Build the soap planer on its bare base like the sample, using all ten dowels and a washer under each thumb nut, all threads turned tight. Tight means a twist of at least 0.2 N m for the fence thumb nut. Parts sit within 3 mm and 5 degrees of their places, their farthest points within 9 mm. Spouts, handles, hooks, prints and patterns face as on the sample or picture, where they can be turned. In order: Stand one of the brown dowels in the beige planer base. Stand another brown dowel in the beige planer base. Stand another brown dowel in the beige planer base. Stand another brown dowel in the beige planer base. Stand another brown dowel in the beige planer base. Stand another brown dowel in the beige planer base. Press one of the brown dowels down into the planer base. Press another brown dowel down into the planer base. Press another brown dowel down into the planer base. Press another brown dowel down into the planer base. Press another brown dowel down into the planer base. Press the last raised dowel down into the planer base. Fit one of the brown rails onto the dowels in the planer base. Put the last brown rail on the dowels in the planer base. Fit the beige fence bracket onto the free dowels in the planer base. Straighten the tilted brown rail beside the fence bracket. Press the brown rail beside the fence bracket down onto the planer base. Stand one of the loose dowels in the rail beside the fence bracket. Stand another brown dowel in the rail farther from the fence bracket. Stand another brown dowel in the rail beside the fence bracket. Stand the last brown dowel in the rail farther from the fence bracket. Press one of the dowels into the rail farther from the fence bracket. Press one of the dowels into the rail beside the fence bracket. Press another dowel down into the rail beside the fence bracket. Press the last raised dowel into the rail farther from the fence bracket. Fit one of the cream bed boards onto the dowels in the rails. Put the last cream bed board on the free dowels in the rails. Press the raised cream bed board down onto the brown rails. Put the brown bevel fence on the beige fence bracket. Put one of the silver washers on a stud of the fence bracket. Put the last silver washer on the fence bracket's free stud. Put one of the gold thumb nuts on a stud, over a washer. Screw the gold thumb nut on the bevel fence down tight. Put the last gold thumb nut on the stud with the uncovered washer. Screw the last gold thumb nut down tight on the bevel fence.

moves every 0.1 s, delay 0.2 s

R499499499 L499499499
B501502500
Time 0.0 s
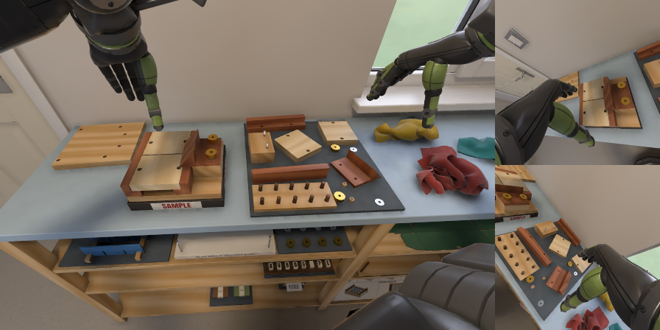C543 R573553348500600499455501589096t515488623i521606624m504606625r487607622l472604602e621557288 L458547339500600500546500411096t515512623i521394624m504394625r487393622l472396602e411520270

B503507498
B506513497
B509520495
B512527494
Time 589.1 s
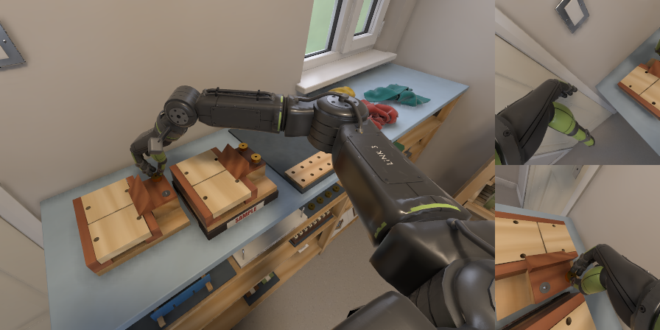C543 R440603354495600500400495504007t515536624i523558626m506558625r491540566l479539559e541557337 L376549294501600500545500411096t515512623i521394624m504394625r487393622l472396602e372539208

R501501500500469501500
R502509499500484501500
R502508500501504500500
R503506499500524499500
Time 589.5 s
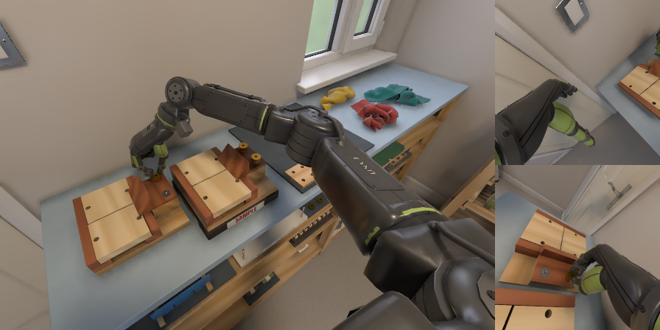C543 R440604354494600497407494463007t515536624i523557625m506558625r491540566l479539559e532563335 L376549294501600500546500411096t515512623i521394624m504394625r487393622l472396602e373539208

R503506500500536499500
R502506500500539499500
R502506501501538500500e513485503
R502506501501537500500e506483502
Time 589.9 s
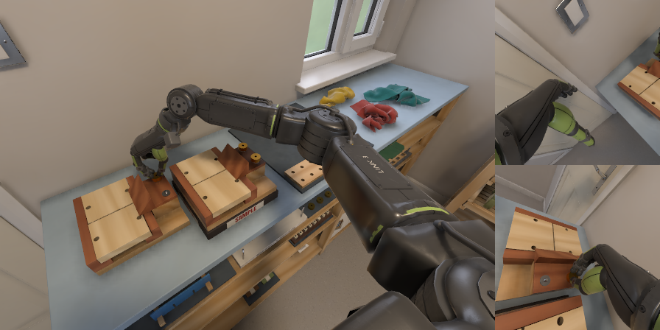C543 R440604354495600500400495506006t514536624i523556625m506558625r491540566l479539559e540561338 L376548294501600501545500411096t515512623i521394624m504394625r487393622l472396602e372539209

R502506500500537499500i501503501m500498501
R502506499500540499500t502500501i501504501
R502506499500543499500t503500501
R503506499500548499500i501504501
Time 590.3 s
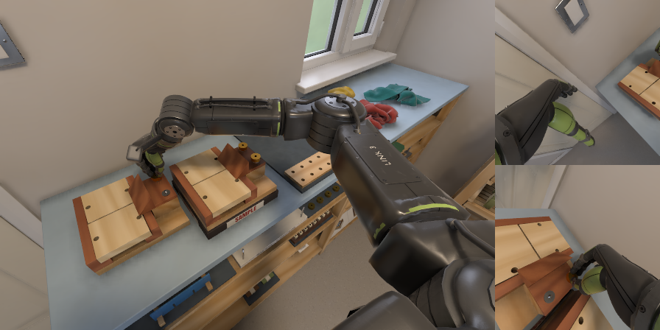C543 R440604354496600503423495564007t514536624i524557625m507558625r491540566l479539559e539555338 L376548294501600500545500411096t515512623i521394624m504394625r487393622l472396602e372539209

R502506499500554499500i500501500
R501506499500558500500t503500500i500499500e446500485
R502506499500560500500t504501500m499498500e442503479
R502506499500557499500e444506474
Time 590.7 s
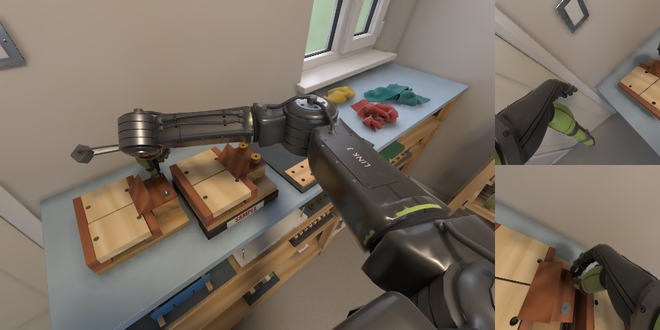C543 R439604354499600505480495598009t513535625i524559626m507559626r491540566l479539559e522554334 L376548294501600500545500411096t515512623i521394624m504394625r487393622l472396602e372539209

R503506498500552499500e448507471
R503505498501546499500t503502499m499494498e454505469
R501500499501529499500m500493498e470500477
R500495499501508500500m500493498 Le500499499
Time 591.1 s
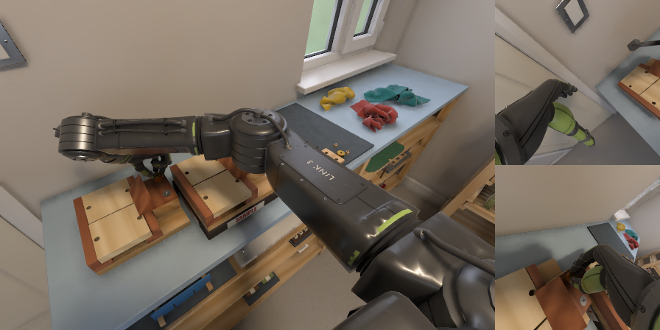C543 R440604354504600504554495584008t515536625i524558626m506561627r491540566l479539559e501555323 L376548294501600501545500411096t515512623i521394624m504394625r487393622l472396602e372539209

R501494500501483501500m500492497
R502495500501465501500t501501500m499492496
R504499499500454500500t498499500m500500499
R502498499500447500500m500503501
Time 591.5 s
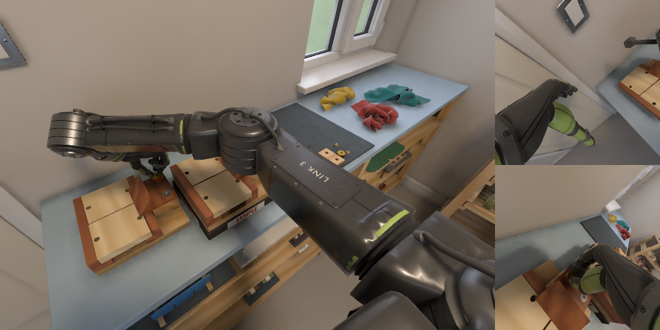C543 R440603353503600505530495595004t518537624i524558626m506553624r491540566l479539559e507554326 L376549294501600500545500411096t515512623i521394624m504394625r487393622l472396602e373539208

R502499500500444501500t498499500m501504501e554497523
R502499500500442501500
R502498500499444501500m500501500e548500513
R502499500499450501500e538499508
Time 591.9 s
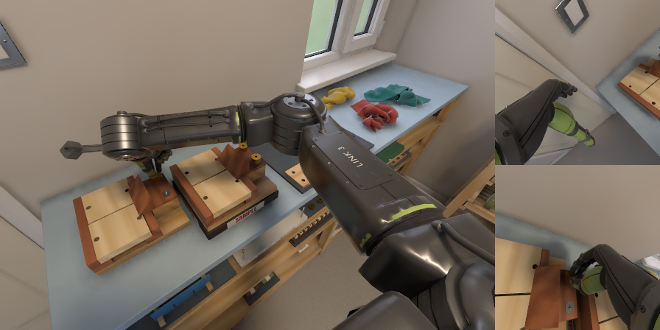C543 R440604354499600505459495591007t515536624i524558626m507557625r491540566l479539559e529553335 L376549294501600501545500411096t515512623i521394624m504394625r487393622l472396602e372539208

R502498501500455501500
R501498501500459501500
R501499502499462501500
R501498502500463501500
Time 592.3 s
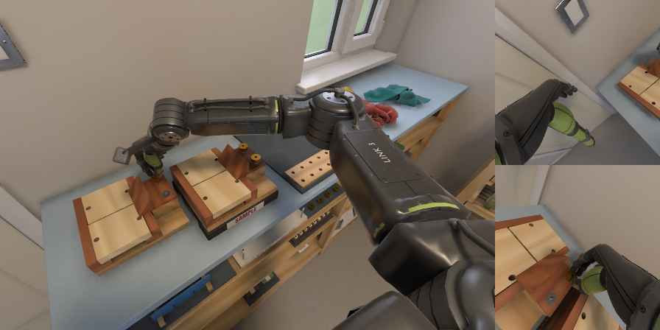C543 R440604353497600503410496544007t515536624i524558626m506557625r491540566l479539559e541554337 L376549294501600500545500411096t515512623i521394624m504394625r487393622l472396602e372539208

R501499501500463501500
R501499500500462501500e484510498
R501499500500461500500
R500501500500469501500
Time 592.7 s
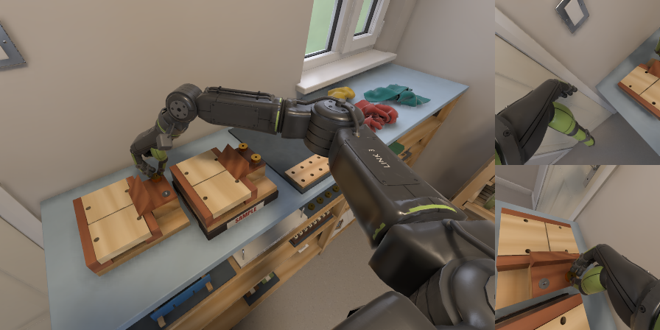C543 R440603354495600499402495483007t515536624i524558626m506557625r491540566l479539559e539558337 L376548294501600500546500411096t515512623i521394624m504394625r487393622l472396602e372539208

R500507499500484501500
R502508499501504500500e504498501
R503506499501523499500e521489504
R503506500500534499500e525485504
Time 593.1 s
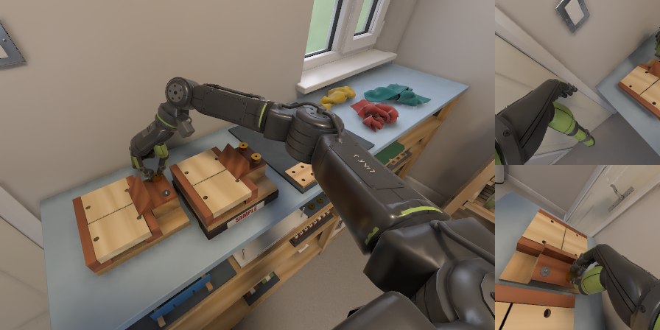C543 R440604354494600498406494467007t515536624i524558626m506557625r491540566l479539559e533560336 L376548294501600501545500411096t515512623i521394624m504394625r487393622l472396602e372539208

R503506500500537500500
R503506499500536500500t502500501m500500501
R503505498499535500500t503500501
R502506498499535500500i499500500e498489499
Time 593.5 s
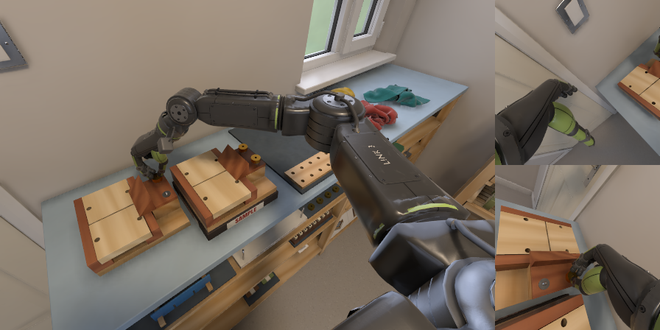C543 R440605354494600501402494517006t513537624i524558626m506558625r491540566l479539559e541553338 L376549294501600500545500411096t515512623i521394624m504394625r487393622l472396602e372540208

R502506498500537499500t504499501e489495499
R503506497500541499500t506500501e481497498 Le500500501
R502507498500544500500e474498496
R502507498500550500500t504500500m500498500e461499492
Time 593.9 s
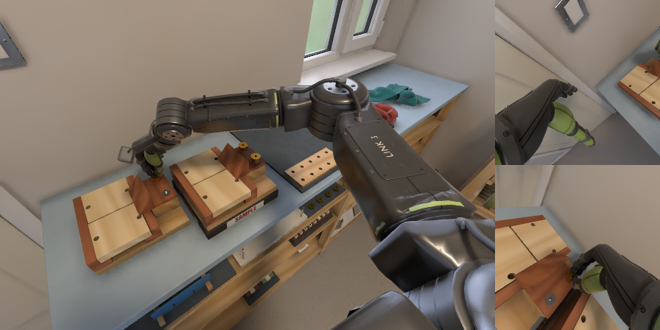C543 R440605354496600504425495566007t514536625i523558626m507559626r491540566l479539559e537548337 L376549294501600501545501411096t515512623i521394624m504394625r487393622l472396602e372540209

R501506498499556499500t505499500e450501487
R500506498500559499500e443505481
R499506498500559499500e440509475
R501506498501555500500t506501499m499497500e444511472
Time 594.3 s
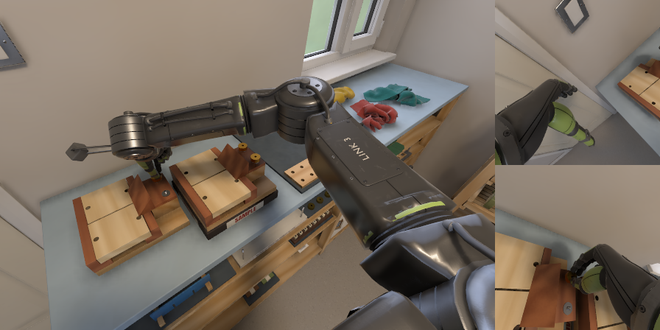C543 R440604354500600505493495600009t513535625i523558626m507559626r491540566l479539559e518547332 L376549294501600501546500411096t515512623i521394624m504394625r487393622l472396602e372539209

R502506498501550500500
R501502499501536500500t506500500m499494498
R500496499500517500500i501500500
R500494499
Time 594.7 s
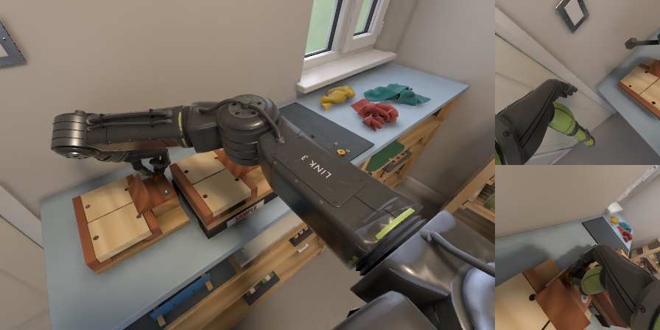C543 R440603354505600504559494581009t514535624i523558626m506560627r491540566l479539559e499550321 L376547294501600501546500411096t515512623i521394624m504394625r487393622l472396602e372539210

Rt503501500m499494497
R501496499t499501500m500494497
Rt496501500m500501500
Rt496500500
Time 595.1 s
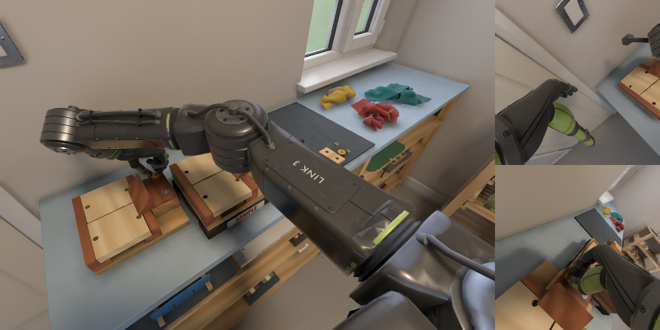C543 R440602353505600503562495579005t520536624i524558626m506555624r491540566l479539559e498550320 L376548294501600500545500411096t515512623i521394624m504394625r487393622l472396602e373539209

Rt497500500m500503501
hold
R502499501
hold
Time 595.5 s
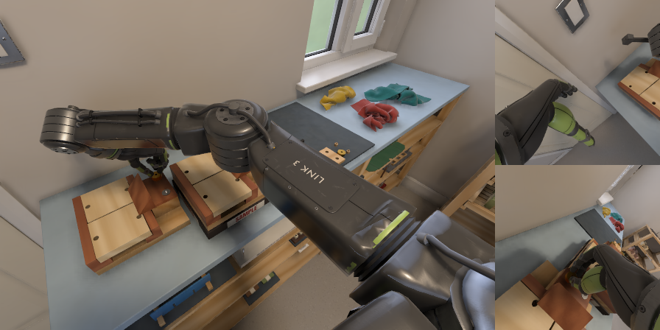C543 R440602354505600503562494579006t515536624i524558626m506557625r491540566l479539559e498549320 L376548294501600500545500411096t515512623i521394624m504394625r487393622l472396602e373539209

hold
R502498499t500499500i500501500m500501500
R501490499t500487500i500513500m500513500
R501482500500499500500t500486500m500514500
R502479499500492500500
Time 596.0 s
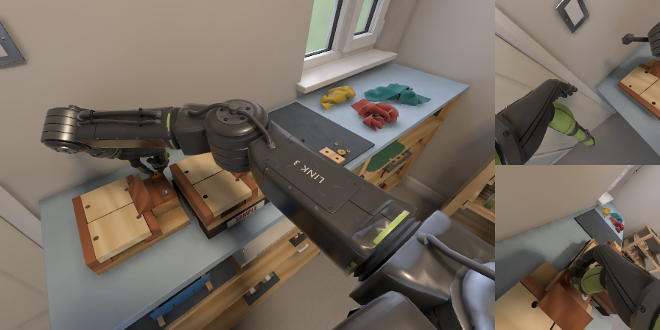C543 R440602354505600503562494579008t515535624i524559625m506558625r491540566l479539559e498549320 L376548294501600500545500411096t515512623i521394624m504394625r487393622l472396602e373539209

R502481499500484500500
R503485500500477501500
R503491500500472501500e528487517
R502494500500470501500
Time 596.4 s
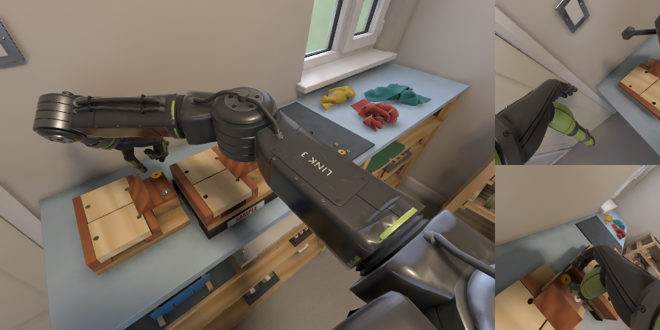C543 R440594354504600504548494587034t515522624i524571626m506572625r491540566l479539559e505544324 L376548294501600501545500411096t515512623i521394624m504394625r487393622l472396602e373539209

R502496499499469500500
R502497499499470500500
R502498500500470500500
R502499500500470501500
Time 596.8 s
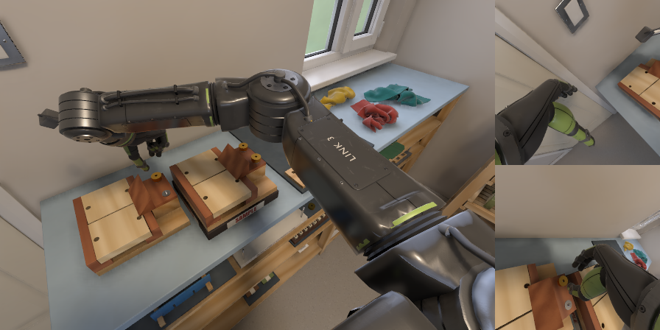C543 R440593354501600504505495600034t515522624i524571626m506572625r491540566l479539559e518542331 L376548294501600500545500411096t515512623i521394624m504394625r487393622l472396602e372539208

R502499500499470501500e528500509
R502499500499469500500
R502499500500469500500
R502500499500470500500
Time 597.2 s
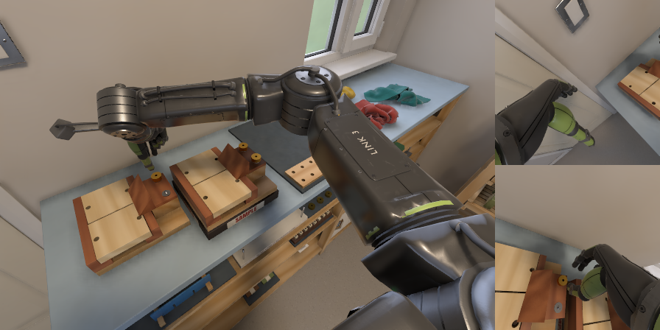C543 R440592354499600504461496592034t515522624i524571626m506572625r491540566l479539559e530542335 L376548294501600500545500411096t515512623i521394624m504394625r487393622l472396602e372539208

R502501500500470500500
R502503500499470500500
R501504500499470500500e514508502
R501506500500472500500
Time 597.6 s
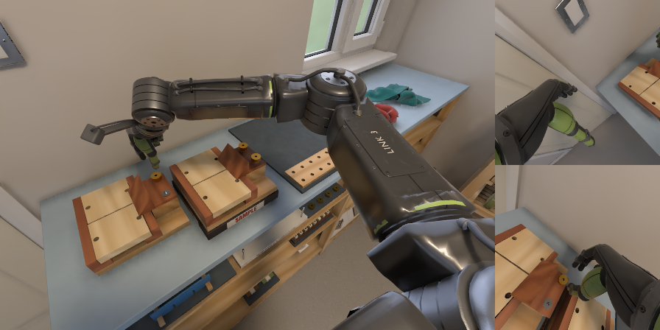C543 R440593354498600503424496565034t515522624i524571626m506572625r491540566l479539559e539546337 L376548294501600501545500411096t515512623i521394624m504394625r487393622l472396602e372539208

R502508501501475501500
R502511500500481501500
R502514500500487500500
R501512499
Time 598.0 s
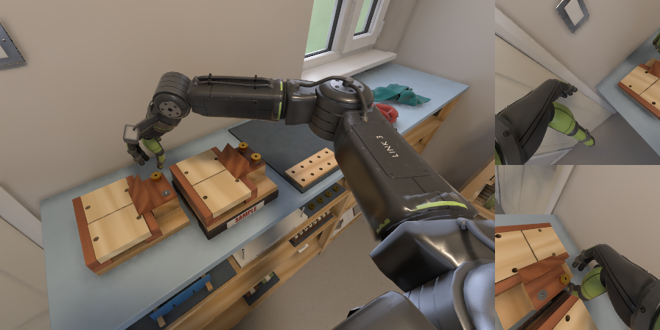C543 R440596354496600501405496531034t515522624i524571626m506572625r491540566l479539559e542551337 L376548294501600500545500411096t515512623i521394624m504394625r487393622l472396602e372539208

R501507499500498500500
R502503499
hold
hold
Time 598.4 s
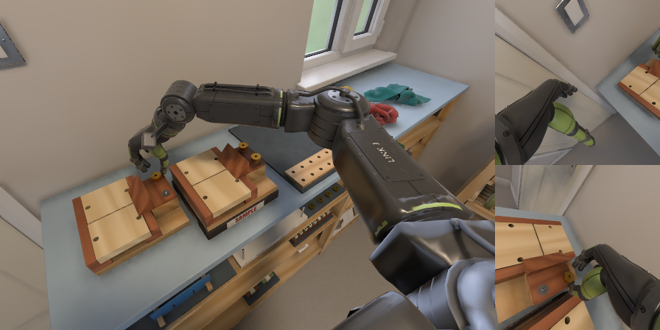C543 R440601354497600501403497523034t515522624i524571626m506572625r491540566l479539559e541553337 L376548294501600500545500411096t515512623i521394624m504394625r487393622l472396602e372539208

hold
hold
R501499499
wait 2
R501498499
hold
R501499499
hold
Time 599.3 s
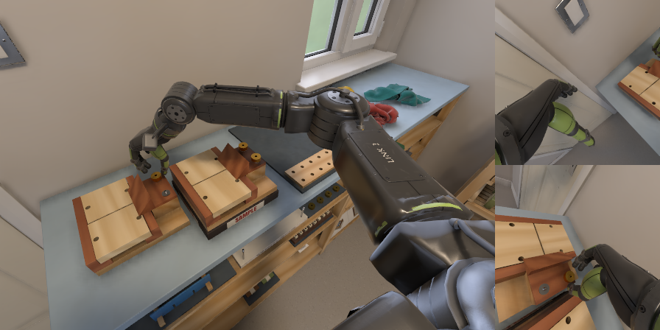C543 R440601354497600501403497523034t515522624i524571626m506572625r491540566l479539559e541553337 L376548294501600500545500411096t515512623i521394624m504394625r487393622l472396602e372539208

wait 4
R501500499
R501503499
R501506500
R501508500
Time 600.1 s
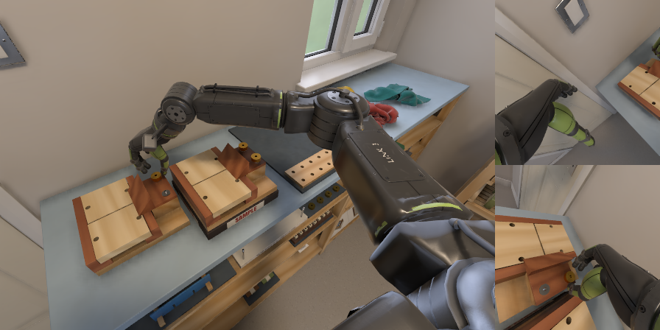C543 R440602354497600501403497523034t515522624i524571626m506572625r491540566l479539559e541554337 L376548294501600500545500411096t515512623i521394624m504394625r487393622l472396602e372539208

R501509500
R501508499
R501505499
R501503499
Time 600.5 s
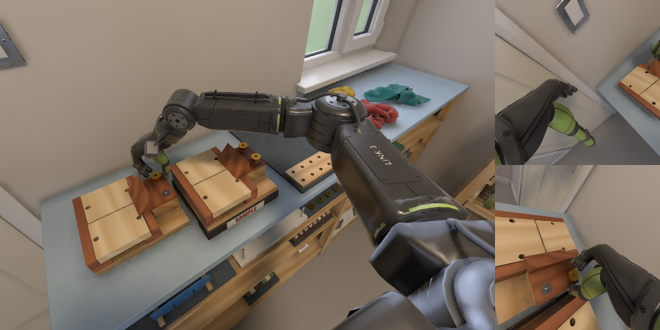C543 R440606354497600501403497523034t515522624i524571626m506572625r491540566l479539559e541556337 L376548294501600500545500411096t515512623i521394624m504394625r487393622l472396602e372539208

hold
hold
hold
Rt500511500i499494500m500489500
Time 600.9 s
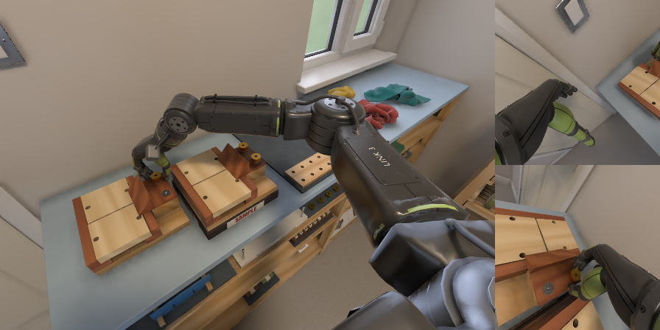C543 R440607354497600501403497523034t515522624i524571626m506572625r491540566l479539559e541556337 L376548294501600500545500411096t515512623i521394624m504394625r487393622l472396602e372539208

hold
Rt500505500i500494500m500494500
Ri500499499
Rt501510497i499495498m500494497r499500499l500500499
Rt502521493i498490497m500489495r500500497l500500497
Rt502524492i499488497m500488495r500500497l501500497
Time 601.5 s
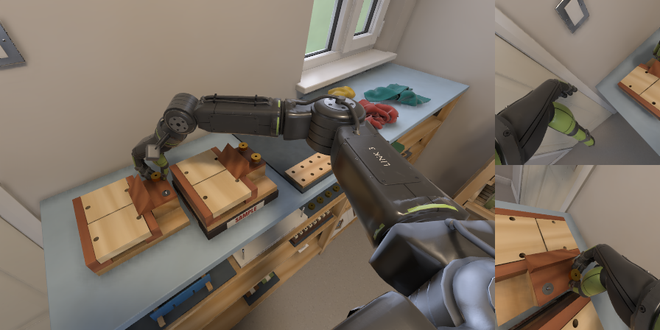C543 R440607354497600501403497523020t515529624i524565625m506564626r490540566l479539559e541556337 L376548294501600500545500411096t515512623i521394624m504394625r487393622l472396602e372539208

Rt502523492r500500497
Rt502519493i499490497m499490496r500500497l501501498
Rt502518494l500500498
Rr500500497l500500498
Rm500491496r500500497l500500498
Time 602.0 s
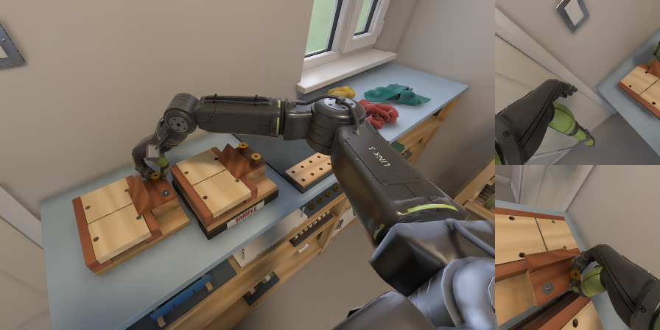C543 R440607354497600501403497523018t515531624i524565625m505563625r490540560l479539554e541556337 L376548294501600500545500411096t515512623i521394624m504394625r487393622l472396602e372539208

hold
R501499499501504500500r500501498l500501498
R501500499501511500500
R501500499500516501500e499494500
R501500499500517500500r499501499l500501499
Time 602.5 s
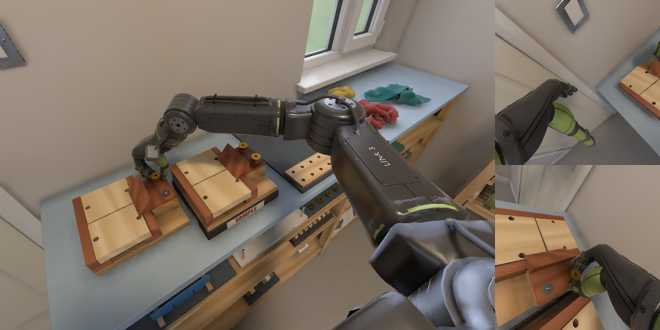C543 R440607354497600502404496527018t514531624i524564625m506563625r491541558l479540552e541556337 L376548294501600500545500411096t515512623i521394624m504394625r487393622l472396602e372539208

R501500499500517500500t505520493m500489495
R501500500500517500500t507522492i498490497m500487495r499501499l500501499
R501500500500515500500t509525490i498489496m499486494r500501499
R501500500500510500500t510527490m499485494r500502499
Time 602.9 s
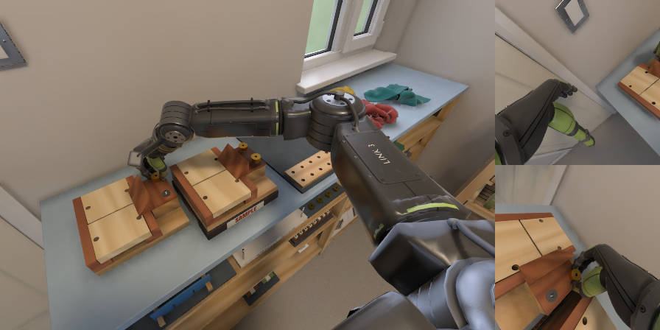C543 R440607354497600502415496552017t510531624i524563625m507564625r490542557l478541551e540554337 L376548294501600500546500411096t515512623i521394624m504394625r487393622l472396602e372539208

R501500500500506500500t511527490
R501500500500505500500
R501500500500505500500
R501500499500505500500t512527489e496496500
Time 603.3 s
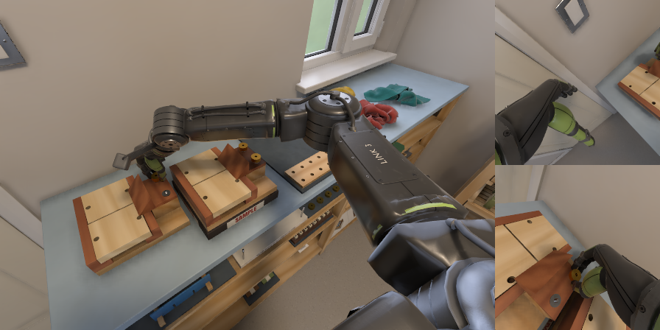C543 R440607354497600503421496561017t510531624i524562624m507563625r490543556l478542551e538554337 L376548294501600500545500411096t515512623i521394624m504394625r487393622l472396602e372539209

R502500499500505500500
R501500500500505500500t513527489m499485493
R501500500500504500500
hold
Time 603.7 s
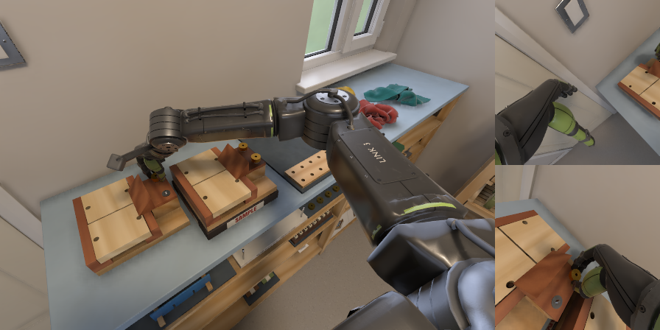C543 R440607354498600503425496566017t511532623i524563624m507564625r490543556l478542551e537553337 L376548294501600500545500411096t515512623i521394624m504394625r487393622l472396602e372539208

Rt514527489i497489497
hold
hold
R501500499500506500500
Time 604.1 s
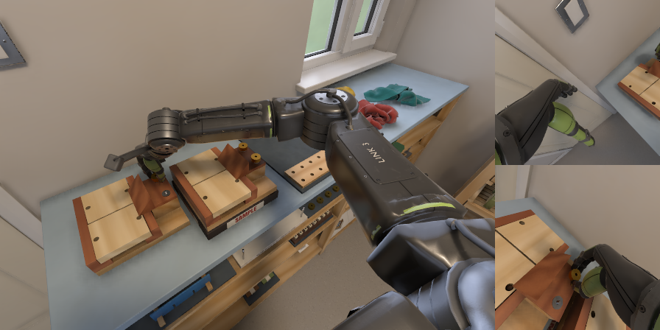C543 R440607354498600503427496568017t512531624i524563625m507563625r490543556l478542551e537553337 L376548294501600500545500411096t515512623i521394624m504394625r487393622l472396602e372539208

R500500499500511500500
R500500499500512500500t513527489i497487496m498485493
R500500499499512500500
R500500499500510500500
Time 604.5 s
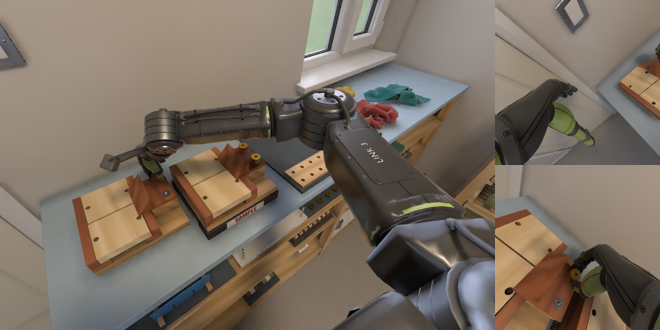C543 R440607354498600504433496574017t513531624i524563625m507563625r490543556l478542551e535553337 L376548294501600500545500411096t515512623i521394624m504394625r487393622l472396602e372539208

R500500499500508500500
R501500499500506500500t514528489i498488496m500486494
R500500499500506500500
R500500499500507500500
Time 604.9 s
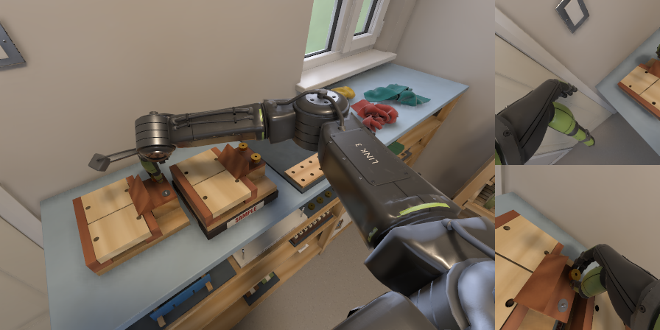C543 R440607354499600504443496582017t513531624i523563625m506563625r490543556l478542551e532553336 L376548294501600500546500411096t515512623i521394624m504394625r487393622l472396602e372539208

R500500499500507500500
R500500499500506500500
R500500499500506500500
R500500499500507500500t516528489
